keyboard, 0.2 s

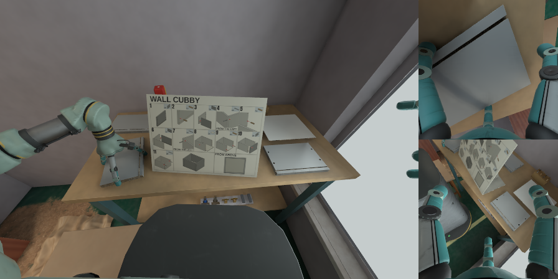R 380 187 174, -63 61 47, 75 32 58, 142, tips 0 -82 147, 71 41 147, -71 41 147. L -353 481 328, 5 98 -17, 29 -18 -94, 142, tips 0 91 141, 82 -47 139, -82 -47 140. Base. Head 1 45. Camera 1299, 0 71 71, 100 0 0

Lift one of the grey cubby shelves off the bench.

L> thumb 0 4 -2 index 1 0 -1 middle -1 0 -1
